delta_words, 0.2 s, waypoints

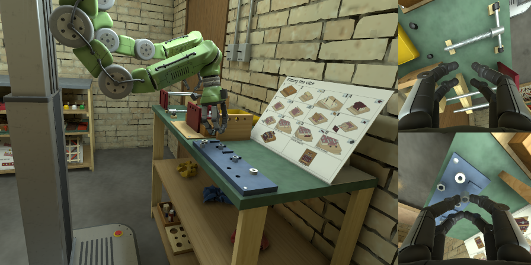R 81 228 805, 21 97 -13, 54 0 84, 12, tips 18 -13 146, 18 15 146, -18 4 145, -18 -7 146. L -28 155 1372, 0 100 0, -100 0 -2, 24, tips 18 20 147, 18 -20 147, -18 -20 147, -18 20 146. Base. Camera 1153, 2 29 96, 100 -8 0

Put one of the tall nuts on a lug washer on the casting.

R left 20 up 49 away 85 tipaway 1 ccw 19 tipleft 2 close 12t500509496i500486494m500488494r500513494 L right 0 close 1i500500500m500500500r500500500 B500499500
